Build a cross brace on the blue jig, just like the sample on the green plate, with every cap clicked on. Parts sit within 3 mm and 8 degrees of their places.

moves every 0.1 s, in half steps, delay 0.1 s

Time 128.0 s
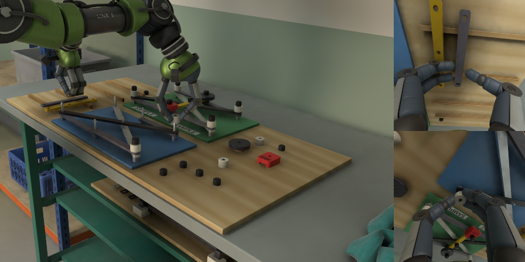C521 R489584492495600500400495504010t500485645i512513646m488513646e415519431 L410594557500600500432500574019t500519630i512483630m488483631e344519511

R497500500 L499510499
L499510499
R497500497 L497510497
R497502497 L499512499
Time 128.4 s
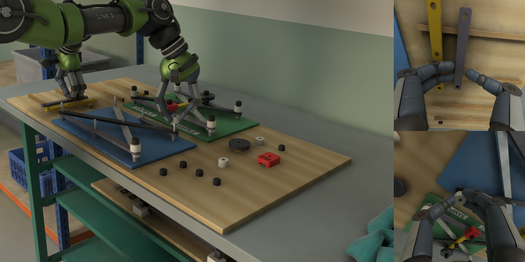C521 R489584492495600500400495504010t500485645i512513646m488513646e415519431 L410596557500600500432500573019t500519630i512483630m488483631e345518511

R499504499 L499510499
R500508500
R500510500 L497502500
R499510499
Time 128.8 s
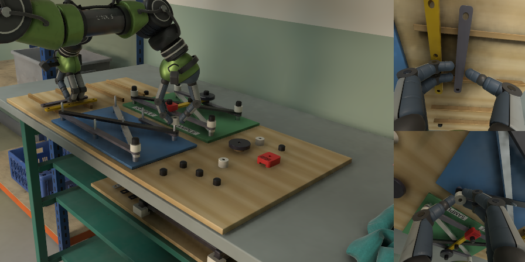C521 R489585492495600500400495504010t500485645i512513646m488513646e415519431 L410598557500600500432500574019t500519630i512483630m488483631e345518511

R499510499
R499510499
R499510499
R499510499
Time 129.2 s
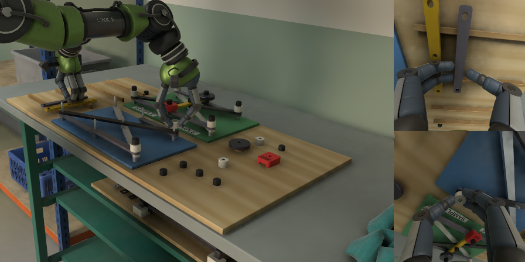C521 R489587492495600500400495504010t500485645i512513646m488513646e415519431 L410598557500600500432500573019t500519630i512483630m488483631e345518511

R499510499
R499508499
hold
R499502499
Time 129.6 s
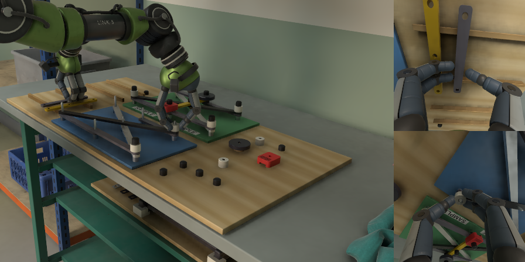C521 R489589492495600500400495504010t500485645i512513646m488513646e416519431 L410598557500600500432500573019t500519630i512483630m488483631e345518511

hold
hold
hold
Lt500495500i500505500m500506499
hold
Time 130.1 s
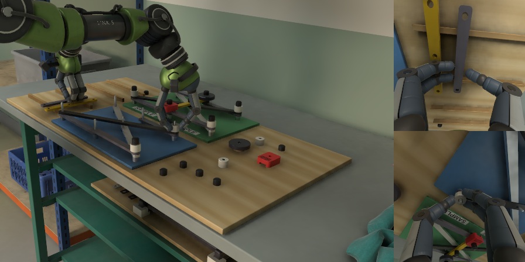C521 R489589492495600500400495504010t500485645i512513646m488513646e416519431 L410598557500600500432500573018t500518630i512483630m488483631e345518511

Lt500495500i500505500
Lt500495500i500505500m500505500
L499500499t500497498i500502499m500502499
Lt500497497i500502498
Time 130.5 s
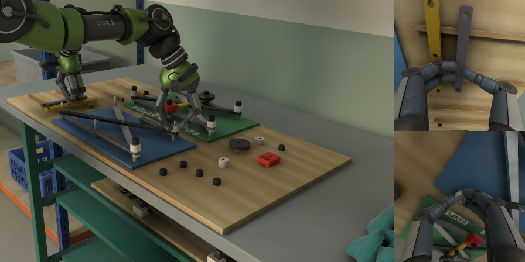C521 R489589492495600500400495504010t500485645i512513646m488513646e416519431 L410598557500600500432500573009t500513630i512488631m488488631e345518511

Lt500496497i500504498m500503498
hold
Lt500496499m500504499
hold
Lt500495498i500505498m500505498
hold
Rt500505498i500495498m500495498 Lt500494497m500506497
Rt500499500i500499500m500499500
Rt500498500i500501500m500502500 Lt500493496i500506497
Rt500498500i500503500m500503500
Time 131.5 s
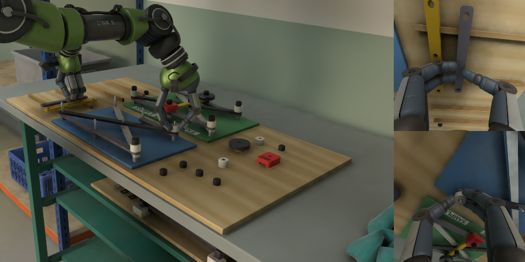C521 R489589492495600500400495504012t500484645i512514646m488513646e416519431 L410598557500600500432500573007t500512629i512488631m488488631e345518511

Rt500497500i500504500m500504500 Lt500492495i500507496m500507496
Rt500494500i500507500m500507500
Ri500506500
Lt500490495i500508496m500509496
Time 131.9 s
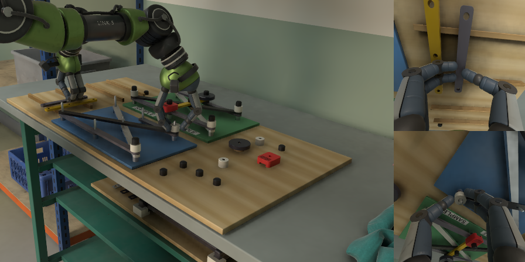C521 R489589492495600500400495504020t500480645i512518647m488518647e416519431 L410598557500600500432500573007t500512628i512488631m488488631e345518511

Rt500499501m500502500
Lt500489494i500509495m500509495
R497490500 L499494499
R497476500 L499480499t500488492i500510494m500510494
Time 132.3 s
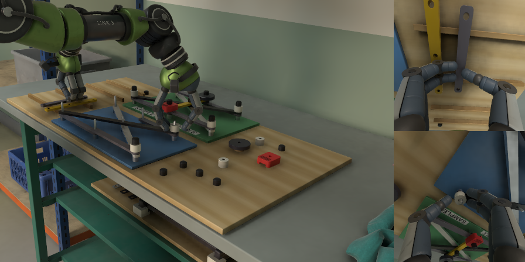C521 R489589492495600500400495504027t500477646i512522647m488522647e416519431 L410598557500600500432500573007t500512629i512488631m488488631e345518511

R503464489500504500500 L507458493500508500500
R512456470501510499500 L518440484500520500500
R526464439500520497500 L536434471500534500500t500487491i500511494m500511494
R543478402500532497500 L555444461500550500500
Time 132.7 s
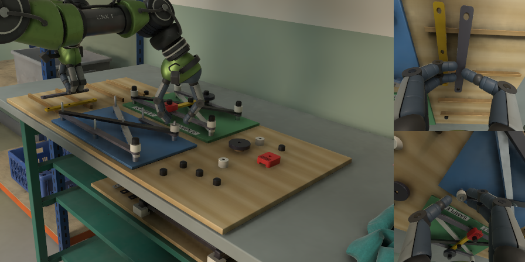C521 R491583489495600501400495508027t500477646i512522647m488522647e415519430 L412590555500600500438500578007t500512629i512488631m488488631e344519511

R552492375499540496500 L567458454500560500500t500486490i500512493m500512493
R560498363499544496500 L573474451500566500500
R562502362497546494500 L573484448499566499500
R560504363497546494500 L573492448499566499500
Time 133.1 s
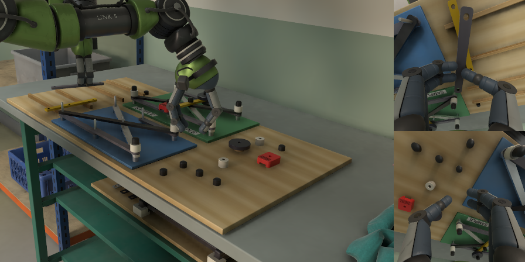C521 R501581467497600502405497532027t500477646i512522647m488522647e412519427 L424583547499600500471500596007t500512629i512488631m488488631e346518510

R553512373496544496500 L573496448500568497500
R547524389497538497500 L573498448500568497500
R534534419497526497500 L570498448499568499500
R521538453497514497500 L571498450499566499500
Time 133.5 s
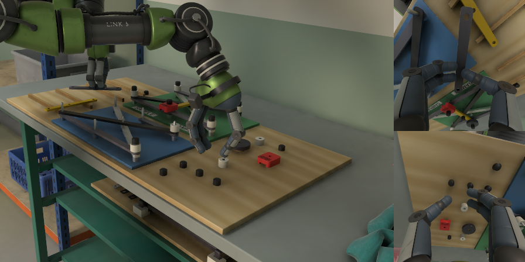C521 R511585445499600501417499555027t500477646i512522647m488522647e414519428 L438583538500600500513500599007t500512629i512488631m488488631e350518509

R507532482 L571498450499566499500
R500518494499502499500 L571500450500566497500
L566500452500562497500
L556500460499554499500
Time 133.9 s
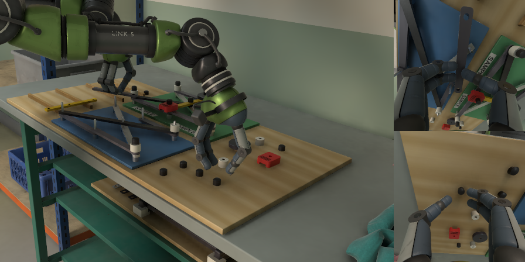C521 R513590441500600500419500559027t500477646i512522647m488522647e416519428 L452583529499600500553500585007t500512629i512488631m488488631e356517509

L542504468499542499500
L528510480499528499500
L514512488499516499500
hold
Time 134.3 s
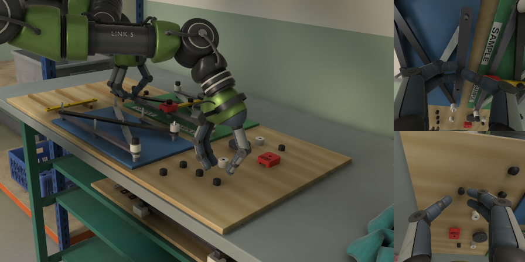C521 R513590441500600500419500559027t500477646i512522647m488522647e416519428 L459584523499600500572501569007t500512629i512488631m488488631e361516508

L499502499
hold
hold
hold
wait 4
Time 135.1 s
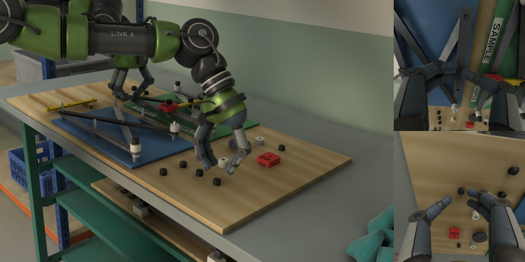C521 R513590441500600500419500559027t500477646i512522647m488522647e416519428 L460585523500600499573501568007t500512629i512488631m488488631e362516508

L496498501
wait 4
L496500501503500500500
L493504502
L494506500501500501500
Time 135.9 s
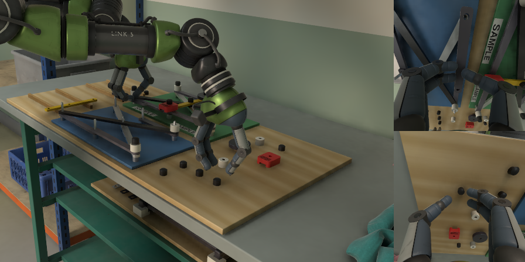C521 R513590441500600500419500559027t500477646i512522647m488522647e416519428 L460585523500600500573500568007t500512629i512488631m488488631e361516508

L494508500501500501500
L497506500
L497506500500498500500
L499504499500500500500
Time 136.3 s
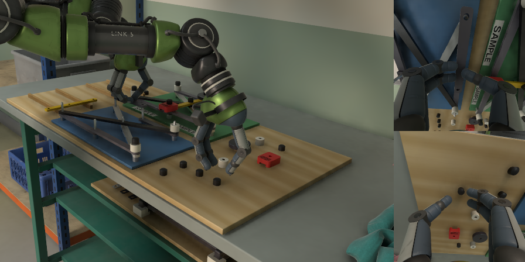C521 R512590441500600500419500559027t500477646i512522647m488522647e416519428 L459586523499600501573500568007t500512629i512488631m488488631e361516508

L499502499500504500500t500485489i500512494
L497500500500502500500
L496500501500498500500
L496502501
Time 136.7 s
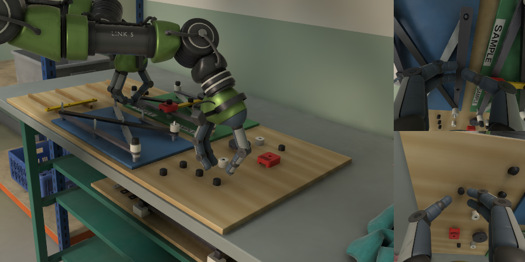C521 R513590441500600500419500559027t500477646i512522647m488522647e416519428 L459587523499600501574500567007t500512629i512488631m488488631e362515508

L497502500500500500500
hold
hold
hold
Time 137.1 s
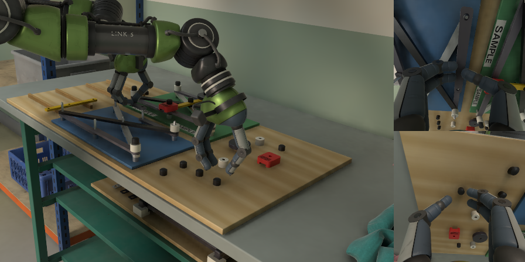C521 R513590441500600500419500559027t500477646i512522647m488522647e416519428 L459588523499600501573501568007t500512629i512488631m488488631e362515508

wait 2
R497500500t500502500i500499500m500499500 L499500499
R497504500t500506498i500496499m500496499 L499506499
R497508500t500502500i500499500m500499500 L500510500
R497510500t500506498i500495499m500496499 L499512501
R497510500499502499500t500499501i500499501m500499501 L497510500
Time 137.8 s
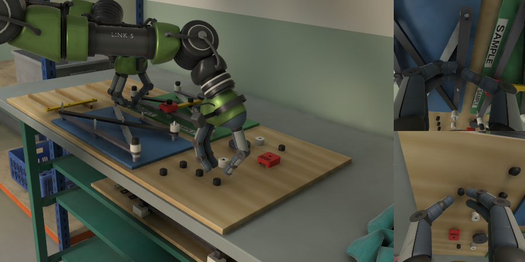C521 R512591441500600500419500559022t500481645i512520646m488520646e416519428 L459589523498600501573501568007t500512629i512488631m488488631e362515508

R497510500t500503499i500498499m500498499 L497512500
R496510499t500498501i500500501m500500501 L497512500
R496510499 L497512500
R497510500 L497510500
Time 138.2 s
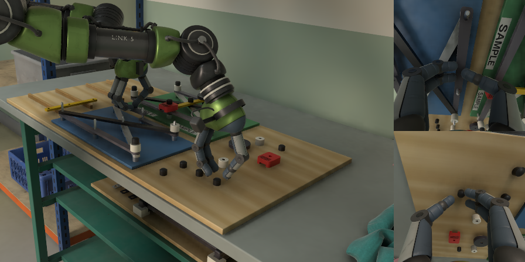C521 R512593441500600500419501559019t500482645i512518646m488518646e417519428 L459592523498600501573501568007t500512629i512488631m488488631e363515508

R497510500 L497512500
R497512500 L497512500
R497512500 L497508500
R497510500 L497504500
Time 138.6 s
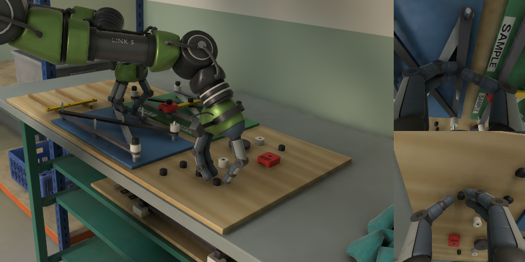C521 R512596441500600500419501559020t500481645i512518647m488519647e417519428 L459594523498600501573501568007t500512629i512488631m488488631e364515508

R497510500
R497508500
hold
R497498500 L497498500
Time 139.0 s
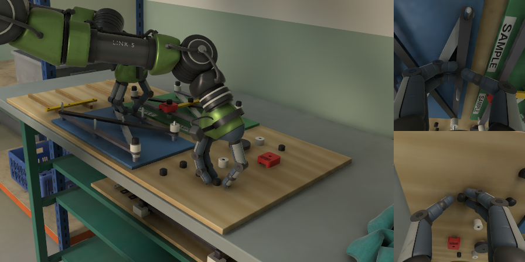C521 R512597441500600500420501559020t500481645i512518647m488518647e418519428 L459594523498600501573500568007t500512629i512488631m488488631e364515508

hold
Ri500500499
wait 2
Ri500501500m500500499
hold
R497500500
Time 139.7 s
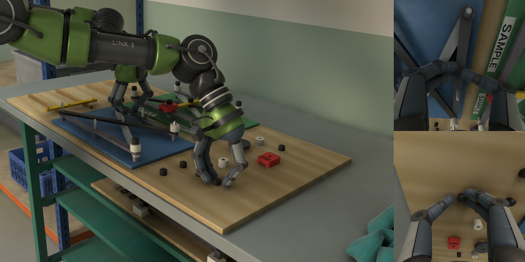C521 R512597441500600500420501559020t500481645i512518646m488518647e417519428 L459594523498600501573501568007t500512629i512488631m488488631e364515508

R497502500501500501500
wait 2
Lt500486490i500511494m500512493
Rt500505500i500496500m500496500 Lt500493496i500506497m500506497
Lt500501500i500500501m500500501
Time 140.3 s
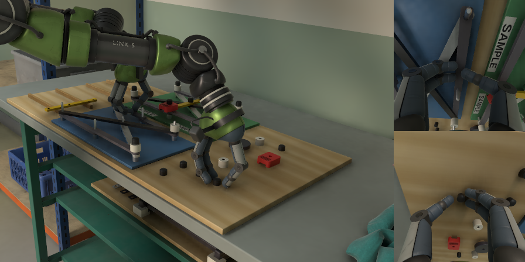C521 R512597441500600500420500559020t500481645i512519646m488518646e418519428 L459594523498600501573501568007t500512629i512488631m488488631e364515508

Lt500502500i500498500m500498500
Rt500505500i500496500m500496500 Lt500503500i500497500m500497500
Rt500505500i500496500 Lt500506500i500494499m500494499
Rt500505500i500496500m500496500 Lt500506501i500494500m500494500
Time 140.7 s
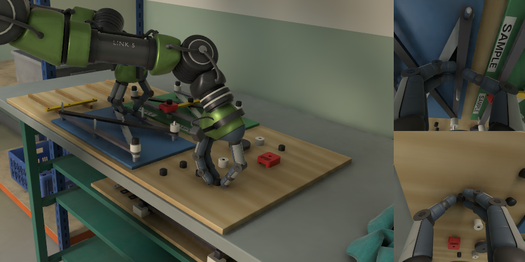C521 R512597441500600500420500559010t500486645i512514646m488514646e418519428 L459594523499600501573501568011t500514629i512486631m488486631e364515508

Rt500499500i500496500m500496500
Rt500503498i500498499m500499499 Lm500498500
Rt500509496i500494498m500495498 Lt500502500i500499500
Rt500515493i500491496m500492496 Lt500501500
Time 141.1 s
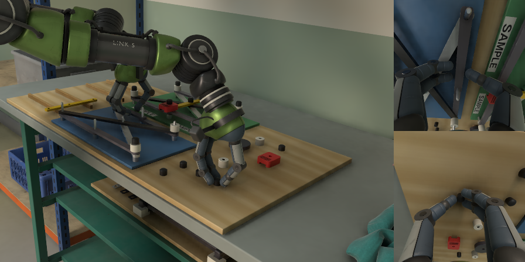C521 R512597441500600500420500559008t500487645i512512646m488512646e418519428 L459594523499600501573501568021t500519630i512481631m488481631e364515508

Rt500515494i500490496m500491496
Rt500513495m500490496
R496490501t500512495 L497490500
R496476501i500489495 L496476501500498500500
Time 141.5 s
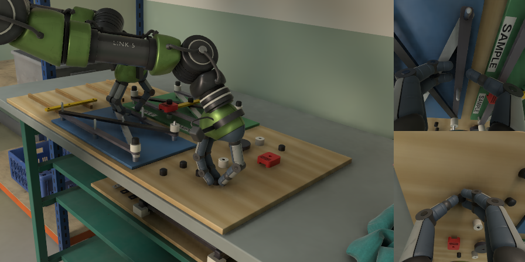C521 R512597441500600500420500559004t500490644i512512646m488511646e418519428 L459594523499600501573501568022t500520629i512481631m488481631e364515508

R493452510500496500500 L485466507500488500500
R486430523500492500500 L469464515500472500500
R474424553500486500500 L455468523500458500500
R460430587501478501500 L444476529500446500500
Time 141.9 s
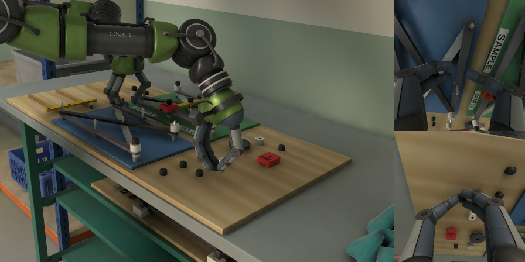C521 R511591443500600500418500558004t500490644i512511646m488511646e415519428 L457589524499600501568501573022t500520629i512481631m488481631e361516508

R448450614503470503500 L437484533500438500500
R442468631503466506500 L433490535500434500500
R438486635503464506500 L433494535500434500500
R440494637503464506500 L433498535501434501500
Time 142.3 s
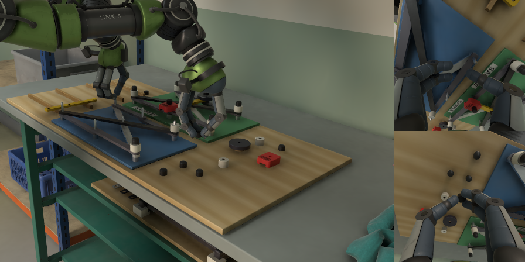C521 R502580464498600501409498541004t500490644i512511646m488511646e412519427 L445586531499600499532501595022t500520629i512481631m488481631e355517509

R442500625503466506500 L431498533501434501500
R449500612503470506500 L430500535501434501500
R460506584501478504500 L430500535500434500500
R474512556503486503500 L433500535500434500500
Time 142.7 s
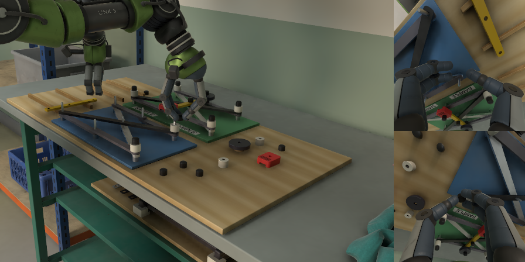C521 R492580486495600501402495521004t500490644i512511646m488511646e415519430 L433586537500600499491501600022t500520629i512481631m488481631e350518509

R486512528501492501500 L431500533501434501500
R493508510 L434500533501436501500
L438504529501440501500
L447510526501448501500
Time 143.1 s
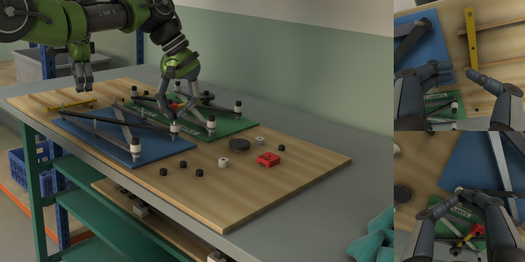C521 R489582492494600501402494517004t500490644i512511646m488511646e416519432 L421586543500600500451500587022t500520629i512481631m488481631e346518509

L459518519501462501500
L475526512500476500500
L486524506500488500500
hold
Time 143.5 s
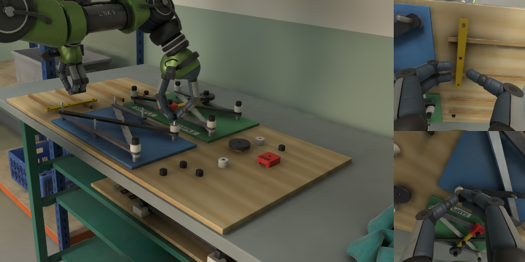C521 R489582492494600501402494517004t500490644i512511646m488511646e416519432 L414589547500600500433500574022t500520629i512481631m488481631e344519510

hold
hold
Rt500511495m500490496
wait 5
L500500497
hold
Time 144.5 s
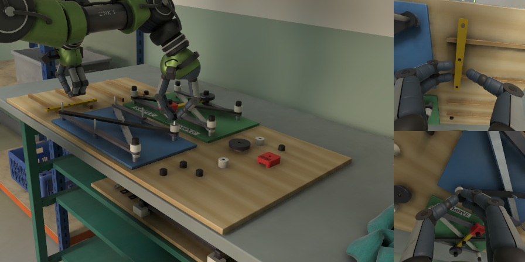C521 R489582492494600501402494517004t500490644i512511646m488511646e416519432 L414591547500600500432500573022t500520629i512481631m488481631e344519510

hold
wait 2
R500502500
R501504501
R500506500
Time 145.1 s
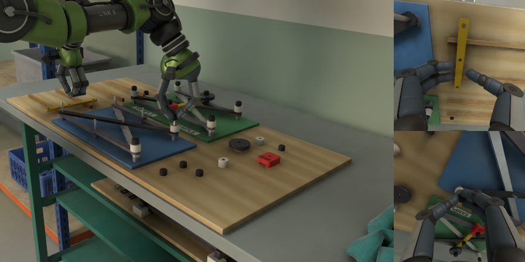C521 R489582492494600501402494517004t500490644i512511646m488511646e416519432 L414591547500600500432500573022t500520629i512481631m488481631e344519510

R500506500
R499504499
R500504497
R499502499
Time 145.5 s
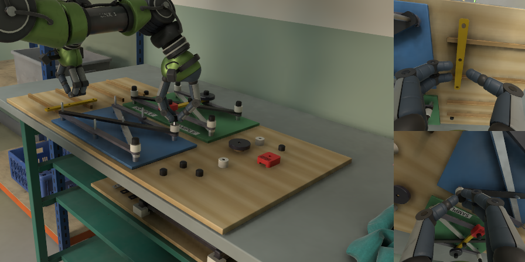C521 R490584492494600501402494517004t500490644i512511646m488511646e417519432 L414591547500600500432500573022t500520629i512481631m488481631e344519510

hold
Rt500510496i500489495m500489496
R497500500
hold
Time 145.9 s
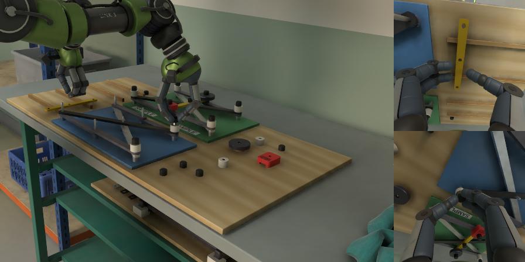C521 R490584492494600501402494517004t500490644i512511646m488511646e417519432 L414591547500600500432500573022t500520629i512481631m488481631e344519510

R497500497
R497502497
R499502499
hold
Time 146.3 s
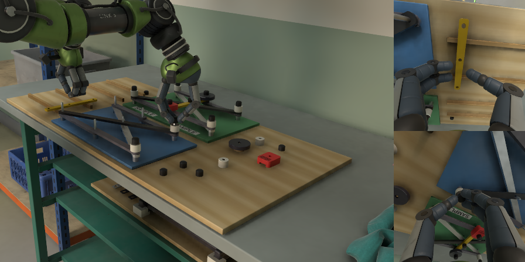C521 R490584492494600501402494517004t500490645i512511646m488511646e416519432 L414591547500600500432500573022t500520629i512481631m488481631e344519510

R500500500
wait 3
R499502499 L499500499
R499506499 L499506499
R499508499 L499510499
